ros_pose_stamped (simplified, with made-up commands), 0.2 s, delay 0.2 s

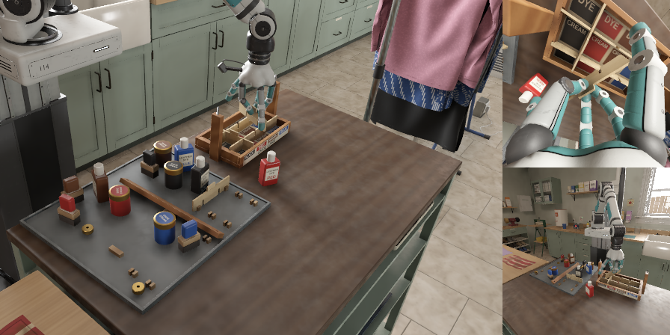R 553 342 1018, 0 -1 -100, 41 91 0, 2, tips 0 -7 146, 92 -30 144, 6 8 146, -6 8 147, -91 -30 145. Base. Camera 1215 -725 1683, -43 70 -57, 82 57 9
pose: {position: {x: 0.5534, y: 0.3418, z: 1.0180}, orientation: {x: 0.210, y: 0.978, z: -0.002, w: 0.001}}
gripper: {position: 0.0025}
thumb: {thumb_x: 0.0000, thumb_y: -0.0074, thumb_z: 0.1462}
index: {index_x: 0.0922, index_y: -0.0301, index_z: 0.1441}
middle: {middle_x: 0.0062, middle_y: 0.0079, middle_z: 0.1465}
ring: {ring_x: -0.0063, ring_y: 0.0081, ring_z: 0.1474}
little: {little_x: -0.0910, little_y: -0.0298, little_z: 0.1445}
base: {forward: 0.0000, left: 0.0000, turn_left: 0.000}

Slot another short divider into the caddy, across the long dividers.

pose: {position: {x: 0.5168, y: 0.4310, z: 0.9955}, orientation: {x: 0.022, y: 1.000, z: -0.002, w: 0.000}}
gripper: {position: 0.0000}
thumb: {thumb_x: 0.0000, thumb_y: 0.0002, thumb_z: 0.1412}
index: {index_x: 0.0914, index_y: -0.0300, index_z: 0.1445}
middle: {middle_x: 0.0003, middle_y: 0.0005, middle_z: 0.1413}
ring: {ring_x: -0.0007, ring_y: 0.0014, ring_z: 0.1425}
little: {little_x: -0.0907, little_y: -0.0296, little_z: 0.1446}
